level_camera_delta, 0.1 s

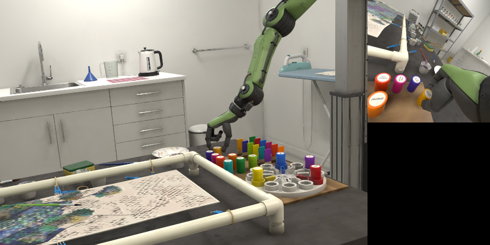R 88 395 1405, -12 99 -7, -98 -10 19, 16, tips 15 25 124, 15 68 126, 6 43 74, -10 40 66. Base. Camera 450, -2 21 98, 100 7 0

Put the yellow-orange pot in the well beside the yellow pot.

R500500500500500500495t500504500i500498500m500500500r500500500 B500500500
